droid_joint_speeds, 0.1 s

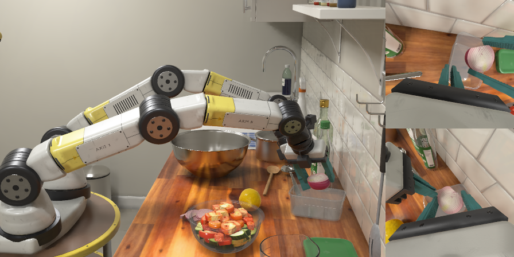R joints -12 63 5 37 12 53 115, 884 110 116, 38 47 -79, 90 -38 20, 67. L joints 5 53 -2 57 15 50 154, 855 172 66, 37 -28 -88, -22 -95 21, 8. Camera 692 -1373 634, -12 96 -24, 99 12 -1

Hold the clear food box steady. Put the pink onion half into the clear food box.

[0.04, -0.13, 0.03, 0.60, 0.04, -0.53, -0.12, 0.48, 0.00, 0.00, 0.00, 0.00, 0.00, 0.00, 0.00, 1.00]
